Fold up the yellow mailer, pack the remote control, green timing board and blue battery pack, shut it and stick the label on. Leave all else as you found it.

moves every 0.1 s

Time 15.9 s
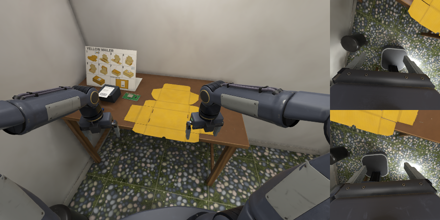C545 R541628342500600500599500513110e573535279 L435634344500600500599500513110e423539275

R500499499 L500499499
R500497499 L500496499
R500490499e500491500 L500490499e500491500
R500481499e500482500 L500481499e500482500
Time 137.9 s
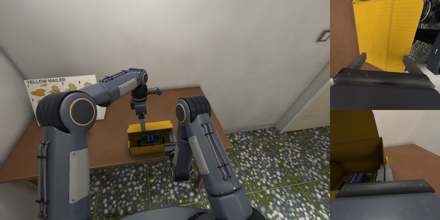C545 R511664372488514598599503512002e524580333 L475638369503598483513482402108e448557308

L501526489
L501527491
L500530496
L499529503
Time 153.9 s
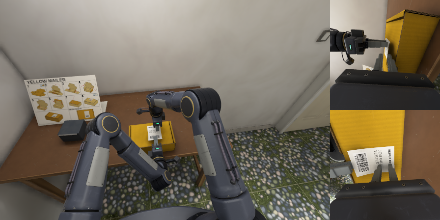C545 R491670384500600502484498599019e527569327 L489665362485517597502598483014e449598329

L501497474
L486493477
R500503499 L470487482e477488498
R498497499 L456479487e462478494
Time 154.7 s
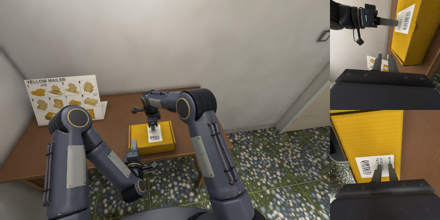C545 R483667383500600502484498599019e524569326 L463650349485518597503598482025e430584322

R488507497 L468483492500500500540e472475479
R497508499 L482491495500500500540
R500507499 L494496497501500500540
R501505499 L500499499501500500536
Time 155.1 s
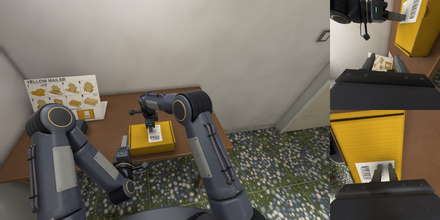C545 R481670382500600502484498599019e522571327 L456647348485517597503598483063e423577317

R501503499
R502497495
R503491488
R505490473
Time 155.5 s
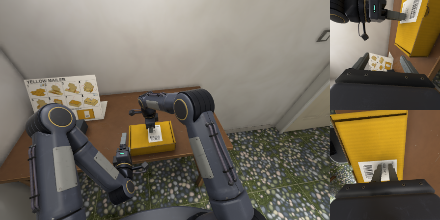C545 R482668380500600502484498599019e522569325 L456647348485517597503598483090e423577316

R507495461
R506503465
R503508481
R501509494
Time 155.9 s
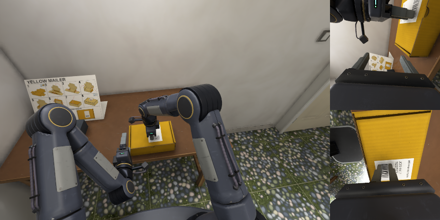C545 R483669368500600502484498599019e524562320 L456647348485517597503599483090e423577317

R501508498
R501504499
R502503499
R504496500
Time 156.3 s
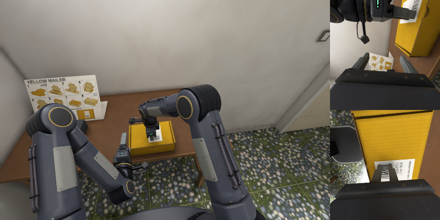C545 R484670368500600503484497599019e524562321 L456647348485517597503599483090e423577317

R508490500
R518490502
R526496502
R523503503
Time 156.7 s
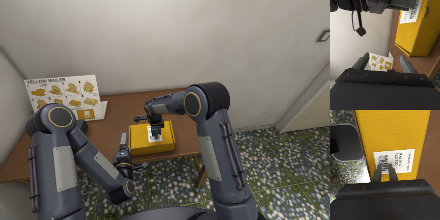C545 R491668369500600502484498599019e528559320 L456647348485517597503599483090e423577317

R514507501
R504508500
R501508499
hold
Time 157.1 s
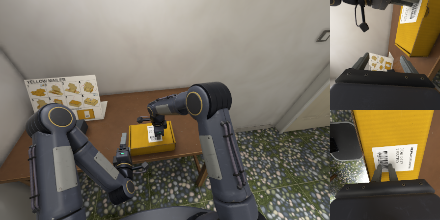C545 R493670370500600502484498599019e530560322 L456647348485517597503599483090e423577317

R500502499
R500492499
R502479500500500500540
R512462501500500500540e513481487
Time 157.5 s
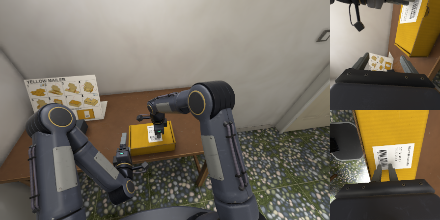C545 R494665370500600502484498599019e531558320 L456647348485517597503598483090e423577316

R524455502500500500540e521477483
R536454502500500500540
R540462500500500500540
R536473499500500500540
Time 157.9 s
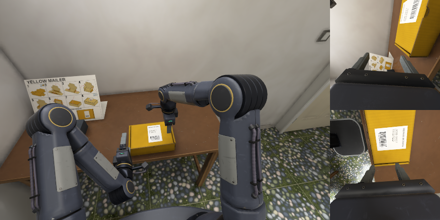C545 R507648371499600503484497599059e541549313 L456647348485517597503599483090e423577317

R528483497500500500540
R516492498499500500540
R506497499500500500527
hold
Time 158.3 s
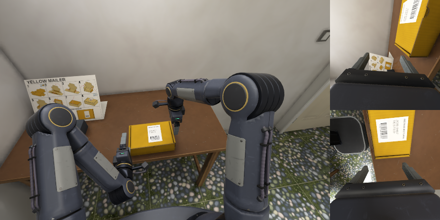C545 R513645370499600502484498599101e547546310 L456647348485517597503599483090e423577317

hold
hold
hold
hold
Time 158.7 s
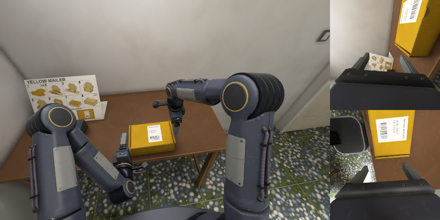C545 R513645370499600502484497599101e547546310 L456647348485517597503599483090e423577317

hold
hold
hold
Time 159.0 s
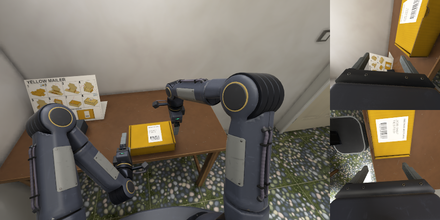C545 R513645370499600502484497599101e547546310 L456647348485517597503599483090e423577317

R500499499
done
